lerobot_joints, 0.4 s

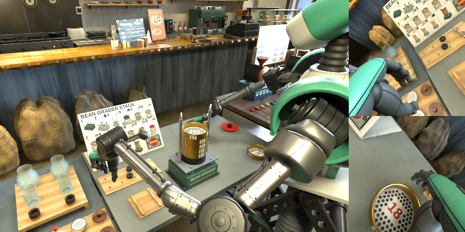R joints 63 51 -98 68 51 -27 50, 556 -360 57, -4 0 -100, 100 -9 -4, 96, tips 15 -28 114, 21 121 114, 4 121 115, -13 122 112, -28 116 93. L joints 31 50 -17 89 63 -69 -15, 548 352 265, 0 1 -100, -91 41 0, 37, tips 15 -21 125, 24 -73 126, 6 -73 125, -10 -40 66, -21 -39 59. Torso joints 347. Base. Camera 64 758 790, 45 -77 -45, -86 -52 1
{"right_j1.pos": 63.4, "right_j2.pos": 51.3, "right_j3.pos": -98.4, "right_j4.pos": 68.0, "right_j5.pos": 51.3, "right_j6.pos": -26.7, "right_j7.pos": 50.4, "right_grip.pos": 100, "right_thumb_x.pos": 15.2, "right_thumb_y.pos": -28.1, "right_thumb_z.pos": 114.0, "right_index_x.pos": 21.1, "right_index_y.pos": 121.1, "right_index_z.pos": 114.0, "right_middle_x.pos": 3.6, "right_middle_y.pos": 121.4, "right_middle_z.pos": 115.2, "right_ring_x.pos": -12.6, "right_ring_y.pos": 122.2, "right_ring_z.pos": 111.7, "right_little_x.pos": -28.0, "right_little_y.pos": 116.3, "right_little_z.pos": 92.9, "left_j1.pos": 31.0, "left_j2.pos": 50.4, "left_j3.pos": -17.1, "left_j4.pos": 88.9, "left_j5.pos": 63.2, "left_j6.pos": -68.8, "left_j7.pos": -14.8, "left_grip.pos": 38, "left_thumb_x.pos": 15.0, "left_thumb_y.pos": -21.0, "left_thumb_z.pos": 124.8, "left_index_x.pos": 23.9, "left_index_y.pos": -72.5, "left_index_z.pos": 125.5, "left_middle_x.pos": 6.0, "left_middle_y.pos": -72.8, "left_middle_z.pos": 125.3, "left_ring_x.pos": -10.0, "left_ring_y.pos": -40.2, "left_ring_z.pos": 66.0, "left_little_x.pos": -21.0, "left_little_y.pos": -39.4, "left_little_z.pos": 59.3, "t1.pos": 346.6, "forward.pos": 0.0, "left.pos": 0.0, "turn_left.pos": 0.0}

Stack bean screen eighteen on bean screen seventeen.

{"right_j1.pos": 61.5, "right_j2.pos": 48.5, "right_j3.pos": -98.2, "right_j4.pos": 64.0, "right_j5.pos": 50.3, "right_j6.pos": -25.3, "right_j7.pos": 50.9, "right_grip.pos": 100, "right_thumb_x.pos": 15.3, "right_thumb_y.pos": -28.2, "right_thumb_z.pos": 113.9, "right_index_x.pos": 21.2, "right_index_y.pos": 121.7, "right_index_z.pos": 113.3, "right_middle_x.pos": 3.7, "right_middle_y.pos": 121.5, "right_middle_z.pos": 115.0, "right_ring_x.pos": -12.6, "right_ring_y.pos": 122.1, "right_ring_z.pos": 111.7, "right_little_x.pos": -28.6, "right_little_y.pos": 118.5, "right_little_z.pos": 90.6, "left_j1.pos": 31.0, "left_j2.pos": 50.4, "left_j3.pos": -17.1, "left_j4.pos": 88.8, "left_j5.pos": 63.2, "left_j6.pos": -68.9, "left_j7.pos": -14.9, "left_grip.pos": 38, "left_thumb_x.pos": 15.1, "left_thumb_y.pos": -21.0, "left_thumb_z.pos": 124.8, "left_index_x.pos": 23.9, "left_index_y.pos": -72.6, "left_index_z.pos": 125.5, "left_middle_x.pos": 6.0, "left_middle_y.pos": -72.5, "left_middle_z.pos": 126.0, "left_ring_x.pos": -10.0, "left_ring_y.pos": -40.3, "left_ring_z.pos": 66.1, "left_little_x.pos": -21.4, "left_little_y.pos": -39.4, "left_little_z.pos": 58.7, "t1.pos": 346.6, "forward.pos": 0.1, "left.pos": 0.2, "turn_left.pos": 0.0}
